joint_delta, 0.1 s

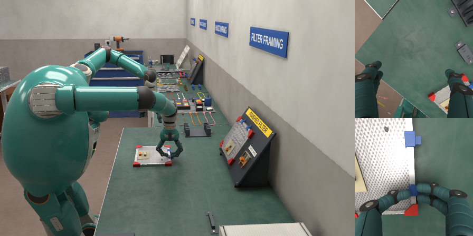R joints 101 14 -99 68 -80 65 -107, 464 81 19, 0 1 -100, 100 0 0, 11, tips 0 -15 130, 12 13 131, -12 13 131. L joints 80 100 -85 115 -84 69 -12, 370 417 111, -1 0 -100, 71 -71 -1, 126, tips 0 75 145, 12 -74 146, -12 -74 147. Torso joints 474. Base. Camera 410 -1377 676, 6 95 -30, 100 -6 0

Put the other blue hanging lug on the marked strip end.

R498500498503498497503489t500507496i500494497m500494497 Lt500500500i500500500m500500500 B500500500
